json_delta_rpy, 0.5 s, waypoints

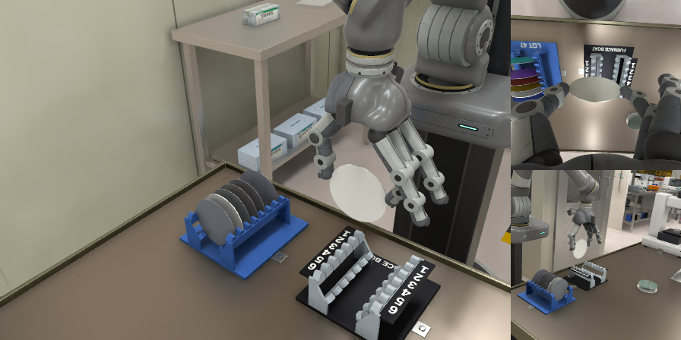R 506 41 205, 0 0 -100, 3 100 -1, 92, tips 0 -60 176, 30 111 168, 0 55 178, -30 111 168. Camera 1040 309 605, -63 -56 -54, -64 77 -6

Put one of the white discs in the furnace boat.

{"arm": {"position": {"x": 0.8, "y": 39.7, "z": -34.0}, "rotation": {"roll": 0.4, "pitch": -0.1, "yaw": 0.1}, "grip": 0.51, "thumb": {"thumb_x": 0.0, "thumb_y": 3.8, "thumb_z": 0.1}, "index": {"index_x": 0.0, "index_y": -0.1, "index_z": 0.1}, "middle": {"middle_x": 0.0, "middle_y": -4.2, "middle_z": 0.0}, "ring": {"ring_x": 0.0, "ring_y": -0.1, "ring_z": 0.1}}}
